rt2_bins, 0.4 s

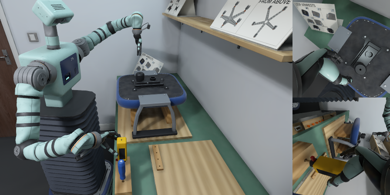R 425 -336 192, 72 12 -68, -11 99 7, 75, tips 13 -5 104, 20 83 105, 5 83 105. L 440 268 453, 6 -67 -74, 7 -73 68, 52, tips 12 -7 104, 18 -72 105, 3 -71 105. Base. Camera 615 -918 767, -9 87 -48, 99 11 0

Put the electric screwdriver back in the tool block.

0 116 128 180 120 144 130 17 128 128 128 128 128 128 128 128 128 128 128 128 128 128 128 92 128 128 128 128 128 128 128 128 128 128 128 128
